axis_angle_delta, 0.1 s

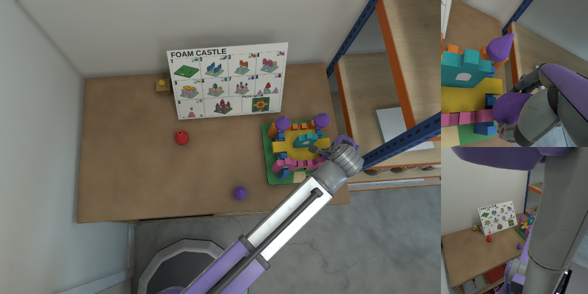R 292 -728 1009, -12 6 -99, 54 -83 -12, 45, tips 15 15 122, 24 76 123, 6 76 123, -8 28 64, -17 31 57. Base. Camera 212 -282 2004, 25 -12 -96, -44 -90 0

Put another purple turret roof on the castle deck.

position: -0.1 0.0 -0.5; gripper: 3.1; thumb: 0.1 1.3 -0.2; index: -0.1 -0.7 -0.1; middle: 0.0 -0.6 -0.1; ring: 0.0 0.0 -0.2; little: 0.1 0.0 0.1
base: 0.0 0.0 0.0
